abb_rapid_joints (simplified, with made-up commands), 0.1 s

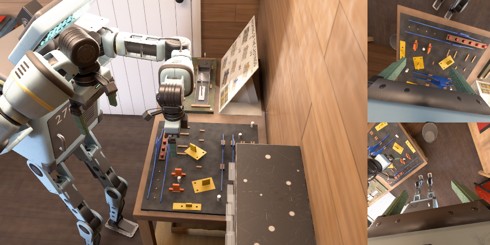R joints 139 33 -83 89 -57 115 -115, 396 -171 491, 0 0 -100, 0 -100 0, 110. L joints 100 18 -79 89 -93 100 -88, 481 54 213, 1 0 -100, -38 93 0, 110. Torso joints 495. Base. Camera 932 -653 1124, -36 61 -70, 88 47 -5
T_ROB_R: MoveAbsJ [139.3,33.0,-83.4,89.2,-57.3,114.6,-114.6], v10, fine, tool0;
T_ROB_R: g_MoveTo 110.0;
T_ROB_L: MoveAbsJ [100.4,18.2,-79.1,88.8,-93.0,100.0,-87.7], v10, fine, tool0;
T_ROB_L: g_MoveTo 110.0;
Set_torso [495.1];
Set_base [0.0,0.0,0.0];

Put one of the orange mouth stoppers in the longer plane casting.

T_ROB_L: MoveAbsJ [99.3,16.9,-80.1,87.4,-94.4,98.5,-87.9], v80, fine, tool0;
T_ROB_L: g_MoveTo 70.0;
Set_base [0.0,0.1,0.0];
